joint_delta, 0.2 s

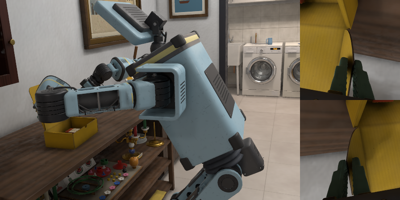R joints 118 46 -90 108 52 -54 -122, 637 -154 960, 70 29 -65, -32 94 7, 9. L joints 120 43 -92 107 53 -54 -121, 637 135 959, 68 -30 -67, 33 94 -7, 10. Torso joints 378. Base. Camera -244 1238 1344, 31 -92 -25, -95 -31 -5

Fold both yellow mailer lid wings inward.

R547411498443611345530491 L545411499440616349532495 B500500500
